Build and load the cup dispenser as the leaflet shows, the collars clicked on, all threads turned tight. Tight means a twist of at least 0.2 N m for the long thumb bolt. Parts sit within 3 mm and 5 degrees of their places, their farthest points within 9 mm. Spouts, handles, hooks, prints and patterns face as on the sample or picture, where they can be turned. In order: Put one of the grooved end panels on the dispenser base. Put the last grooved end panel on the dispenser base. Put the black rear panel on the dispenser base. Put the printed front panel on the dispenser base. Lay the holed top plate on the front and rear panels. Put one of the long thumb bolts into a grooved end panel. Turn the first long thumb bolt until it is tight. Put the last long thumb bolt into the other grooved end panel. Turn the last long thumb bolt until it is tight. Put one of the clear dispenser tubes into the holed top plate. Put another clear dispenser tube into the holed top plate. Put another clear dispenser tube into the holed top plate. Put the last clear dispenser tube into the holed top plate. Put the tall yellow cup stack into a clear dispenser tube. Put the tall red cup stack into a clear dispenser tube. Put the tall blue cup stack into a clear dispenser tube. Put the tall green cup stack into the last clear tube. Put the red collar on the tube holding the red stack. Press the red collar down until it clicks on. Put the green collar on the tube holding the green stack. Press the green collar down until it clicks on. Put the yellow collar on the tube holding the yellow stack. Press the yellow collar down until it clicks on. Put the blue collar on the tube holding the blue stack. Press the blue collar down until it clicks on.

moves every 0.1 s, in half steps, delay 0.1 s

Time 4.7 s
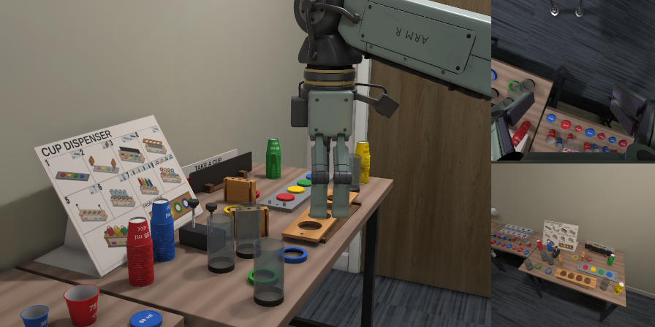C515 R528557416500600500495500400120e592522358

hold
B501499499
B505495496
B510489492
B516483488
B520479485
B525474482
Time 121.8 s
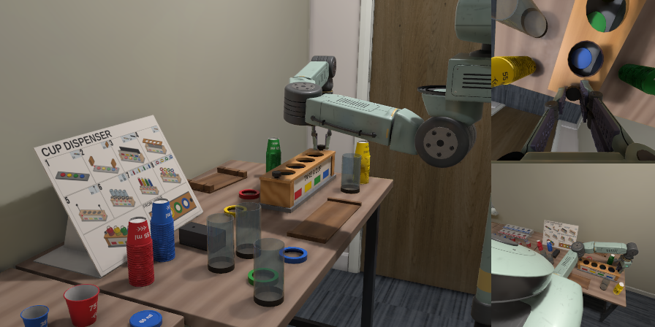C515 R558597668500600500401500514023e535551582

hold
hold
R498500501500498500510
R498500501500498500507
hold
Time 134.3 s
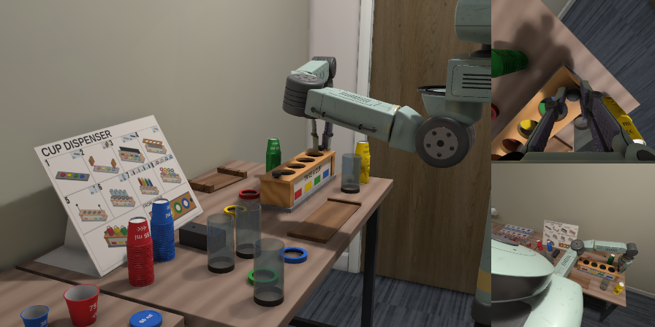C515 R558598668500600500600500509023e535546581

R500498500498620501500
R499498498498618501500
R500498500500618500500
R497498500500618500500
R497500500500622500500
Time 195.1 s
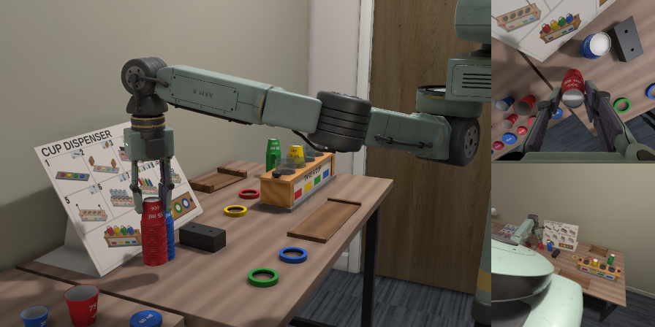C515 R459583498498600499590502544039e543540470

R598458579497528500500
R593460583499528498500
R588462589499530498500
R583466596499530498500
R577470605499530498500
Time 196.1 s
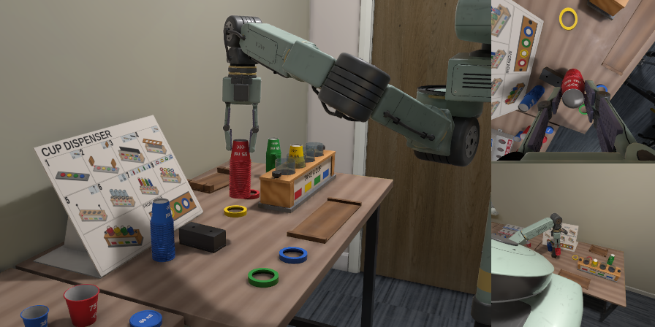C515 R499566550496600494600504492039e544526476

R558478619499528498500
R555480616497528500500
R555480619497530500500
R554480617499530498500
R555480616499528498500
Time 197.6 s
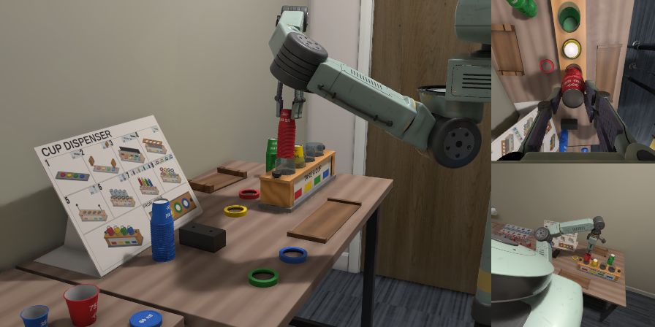C515 R527561608494599492585501447039e527521526

hold
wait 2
R502506499
R502512499
R500512500
R500508500
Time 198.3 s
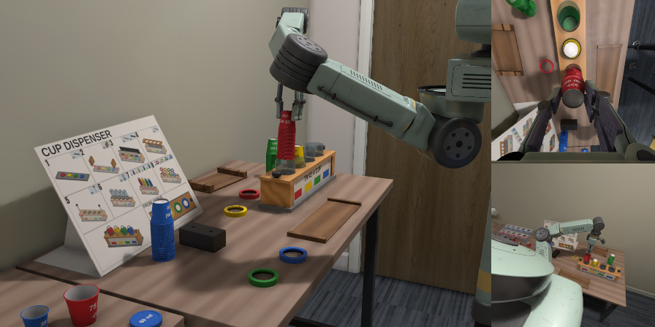C515 R527562608494599492585501447039e527522525

R502504503
R504502505
R502502503
R499504498503500498500
R495506494508500497500
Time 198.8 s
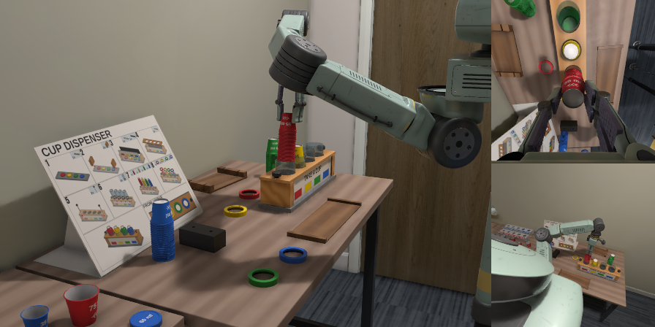C515 R528563609494599492585501447039e526522525

R493506490509500496500
R495506489506500495500
R494506492505500496500
R498504497503500498500
hold
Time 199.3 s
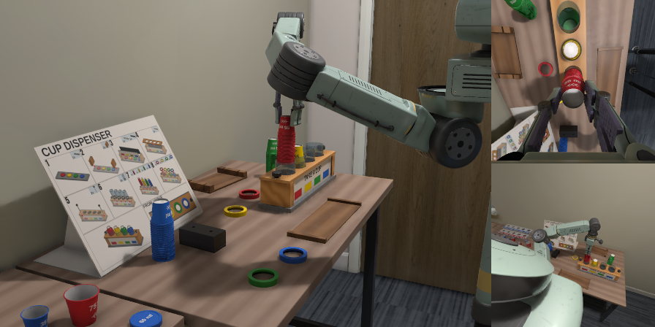C515 R526565606498600498585501447039e525526520

hold
hold
R498510497502500499500
R496524495505500496500
R496546495
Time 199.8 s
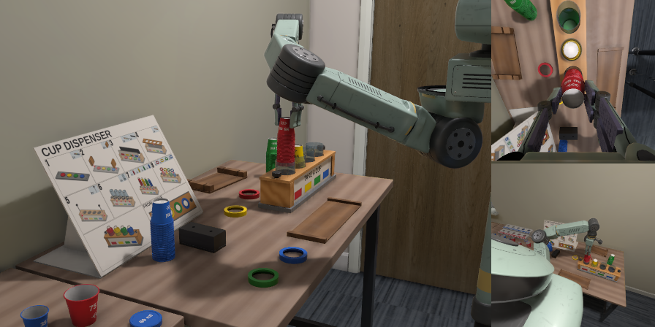C515 R526567606499600500585501447039e525527518

R499566498
R500578500
R500576500
R500560500
R500538500
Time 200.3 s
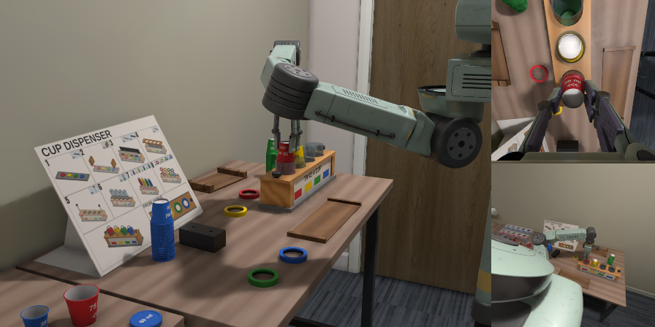C515 R526586606500600500585500448039e522536516

R502522499
R500514500
hold
hold
hold
R500502500500500500509
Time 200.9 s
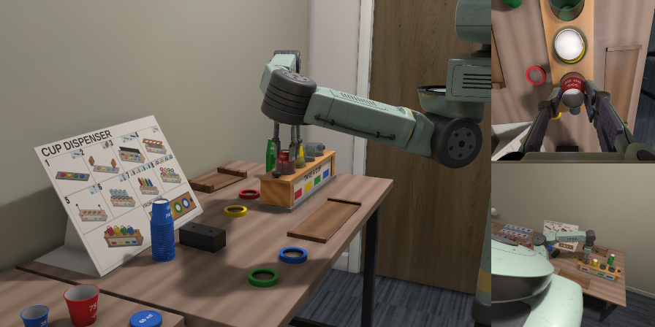C515 R526589606500600500585500448039e522538516

hold
hold
hold
hold
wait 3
R500482500
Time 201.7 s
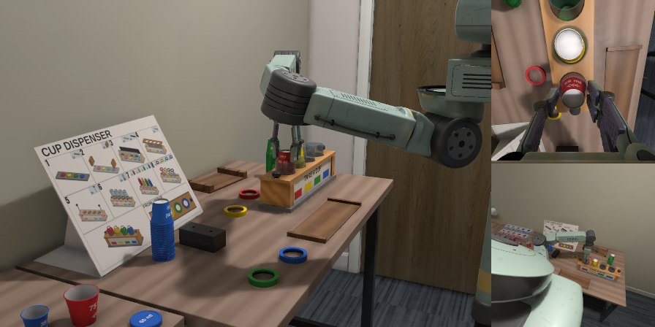C515 R526589606500600500585500448048e521538516

R499462498500502500508
R493432490
R482418476500504500500
R454440444500512500500
R429482413500520500500
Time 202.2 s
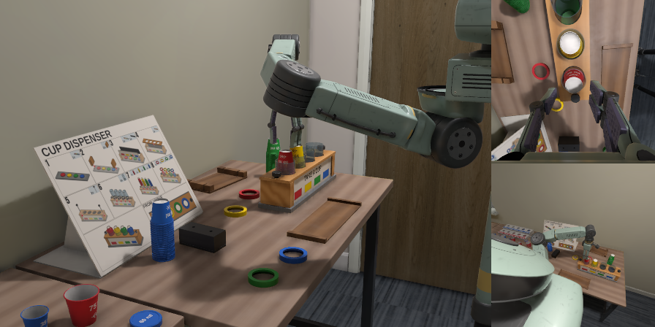C515 R523575602499600501583501445056e524532511

R415508398500522500500
R416512396500524500500e527508415
R416512396498526501500e532500422
R417512397498524501500e525512437
R416514396497524500500e531502440
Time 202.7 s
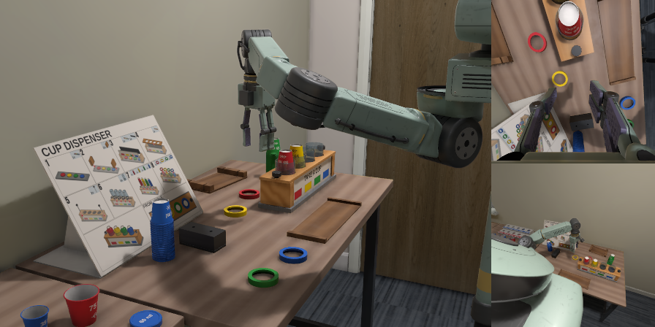C515 R501576575500600501570501428056e530537490

R417512400498524501500e531494450
R414510397498524501500e524506458
R414512397498526501500e514522468
R416514396498526501500e509520476
R416514396498524501500e508510484
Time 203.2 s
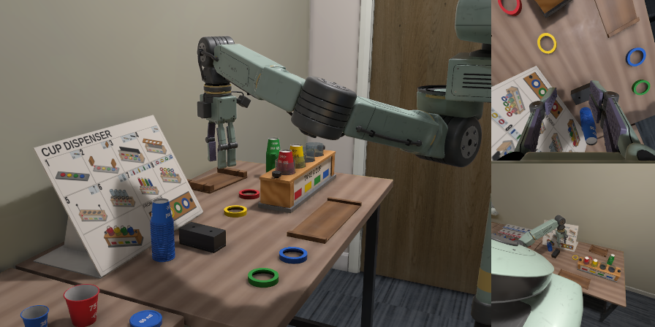C515 R479579548500600500552500414056e536539480

R415512398498524501500e510494490
R419512403498524501500e503492500
R431510416498520501500e495500506
R441510429498514501500
R460506455500508503500
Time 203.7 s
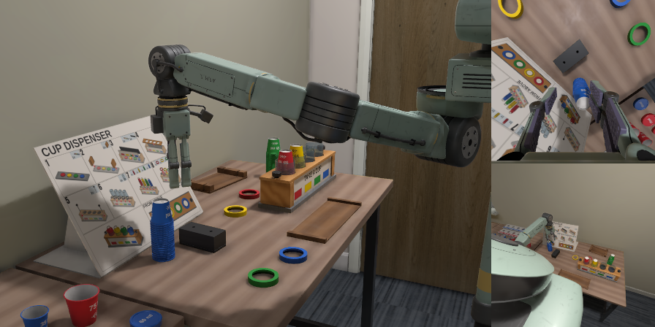C515 R458582522501600500534500406056e535540480

R477504475
R489502488498502501500
R496500498
hold
hold
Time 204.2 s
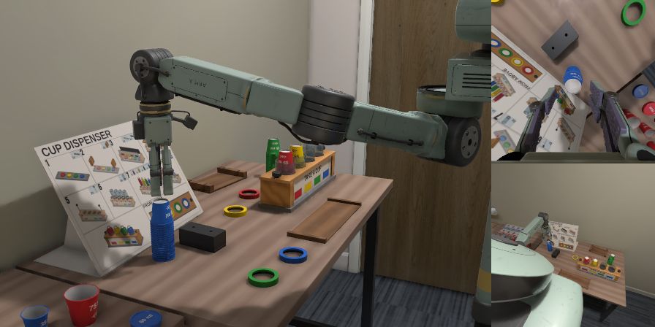C515 R454583517500600500531500405056e535540481

R501514502
R501530502
R500544500
R500546500
R500538500
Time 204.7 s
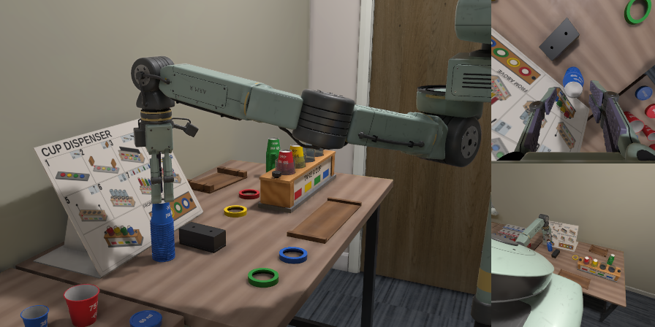C515 R454590517500600500531500405056e535544479

R501526502500498500482
R501514502
hold
hold
R500500500
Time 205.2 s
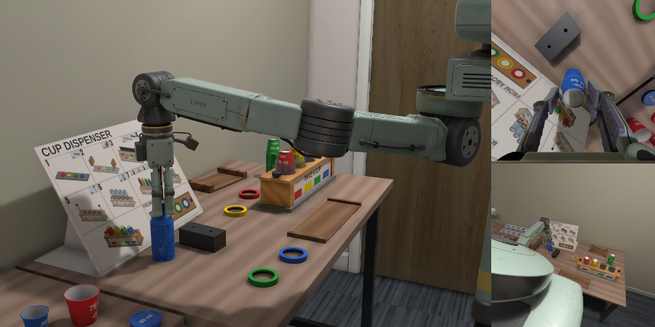C515 R454594517500600500532500405041e535546478

hold
hold
hold
R500484500
R500464500
R500428500
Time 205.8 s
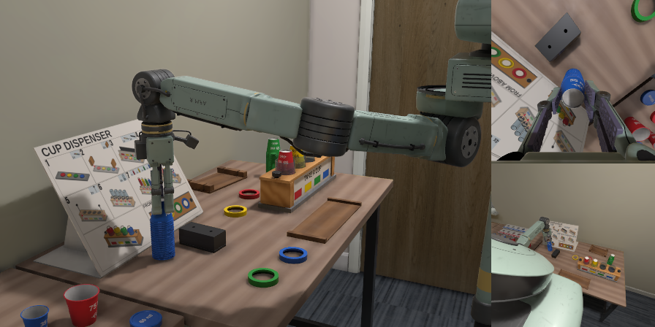C515 R454591517500600500532500405040e535544479

R501402502
R508384514500498500500
R521384529500494500500
R540406558498486501500
R556436583498480501500
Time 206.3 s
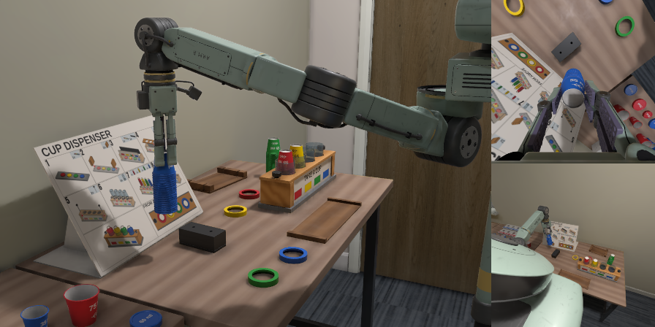C515 R459563524499600500537500407040e536530485

R567462597497476500500
R571478604499474498500
R574488607499472498500
R573488606499472498500
R574488607498472501500
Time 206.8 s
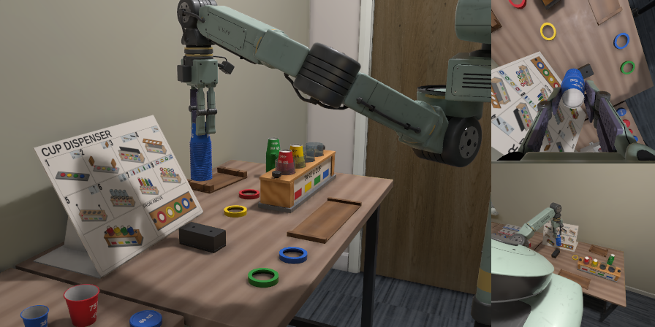C515 R477557551500600497558498418040e536523490

R575488609498474501500
R575488609500474500500
R574486607499472498500e484486556
R574486607499472498500e483488565
R573488606498474501500e486486569
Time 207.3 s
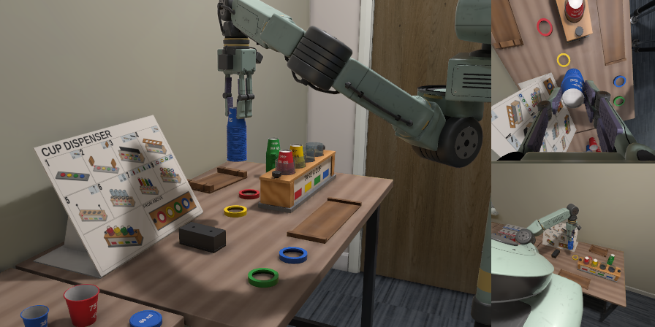C515 R497553579500600495576497435040e534517504

R574488607498474501500e480496577
R574486607498472501500e484494583
R571486607500472500500e486500589
R574486607498472501500e493500595
R573488606498474501500
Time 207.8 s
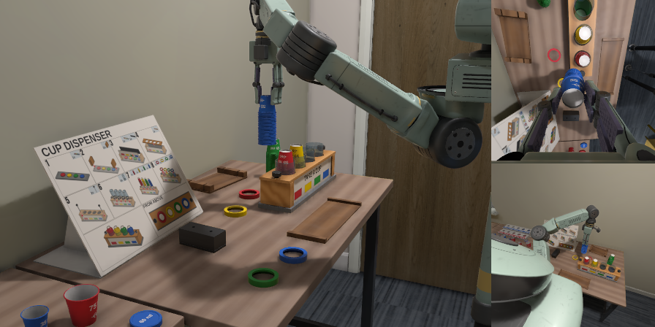C515 R517549608500600493590497457040e530515527

R574486607500474503500e509494603
R574486604500474503500e511504606
R571488604500474503500e524498607
R574488607500472503500
R574488607500472503500
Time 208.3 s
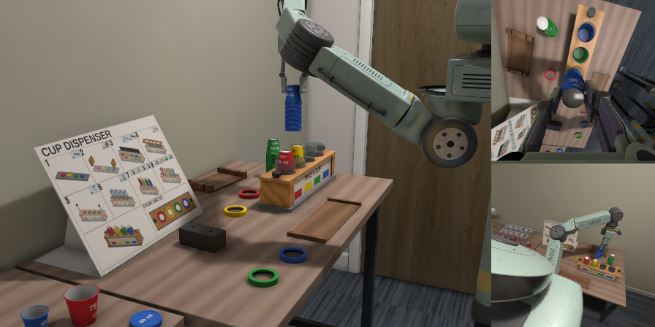C515 R536546636500600491598498480040e536514556

R574500604500474503500
R567518597500478503500
R549546573500484503500
R526566543501490502500
R509562518
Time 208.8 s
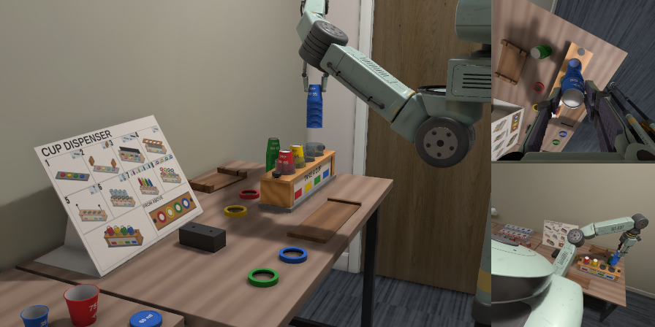C515 R551553658499599489600500497040e545517577

R501546504502498499500
R500528500
R499518498500500500500
hold
hold
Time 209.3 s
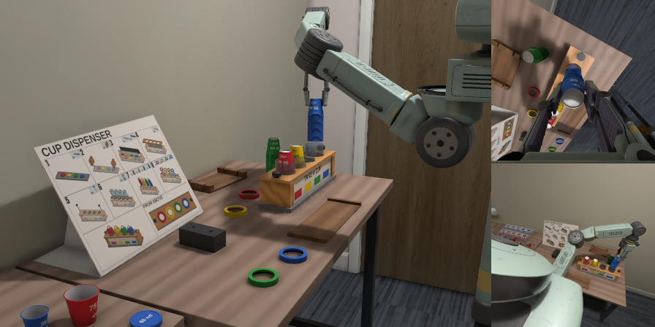C515 R552561658500599489600500498040e543520577

R500500500
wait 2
R500506500
R498512501
R497512500
R500508500
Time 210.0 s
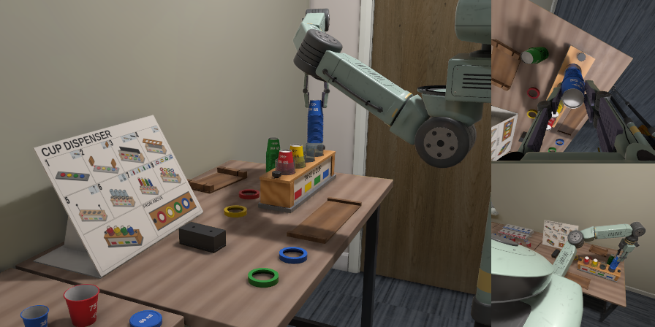C515 R551563658500599490600500498040e542521577

R500504503
R500504507
R501504504
R500504497503500500500
R498504491506500501500
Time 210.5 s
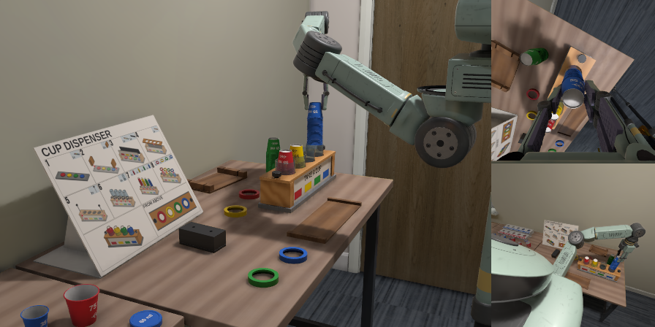C515 R551564659499599490600500498040e542521577

R499506488510500500500
R499506488510500500500
R500506490507500500500e481510477
R501502494
R500502497
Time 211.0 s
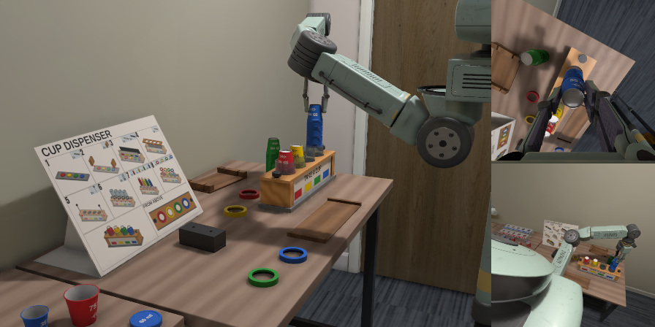C515 R551565656499600497600501498040e538522571

hold
hold
R499510498504500499500
R499524496
R498546494504498499500
R500566497503494500500
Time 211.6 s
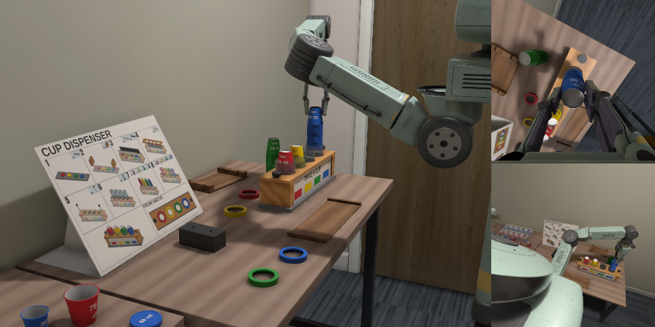C515 R551569656499600499600501498040e535524568

R500580500500494500500
R500578500500494500500
R500562500
R500540500500498500500
R502522499
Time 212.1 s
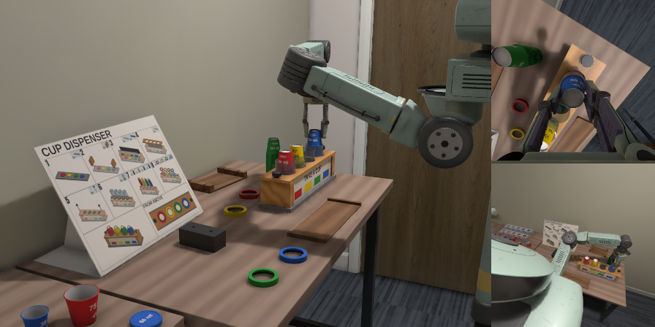C515 R551587655499600500600501503040e532531568

R500512500
R498506501
hold
hold
R500502500500500500508
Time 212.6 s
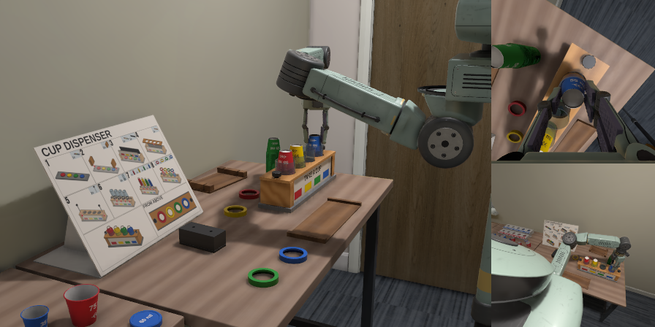C515 R551589655499600499600501503040e531531568

hold
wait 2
R500500500
hold
hold
R500486500
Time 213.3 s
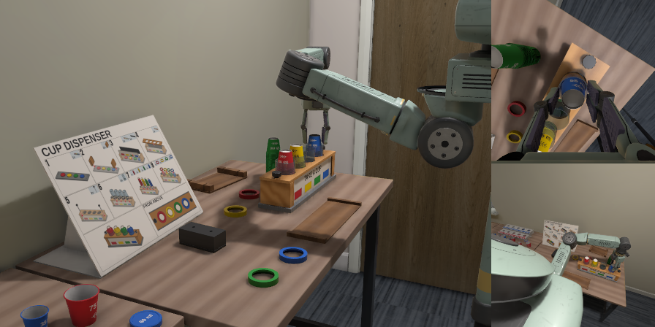C515 R551589655499600499600501503048e531531568

R500468500500500500509
R497440502
R485426506500498500500
R449450522500492500500
R416488537500486500500
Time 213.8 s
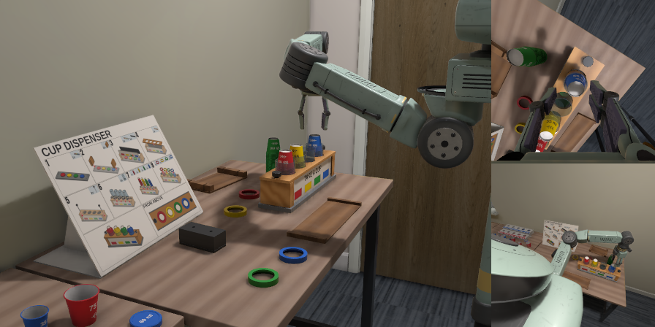C515 R547576657499600500600501506057e534527569

R399520545500482500500
R403530544502484499500
R413528537500486500500
R431524528501488502500
R455518520
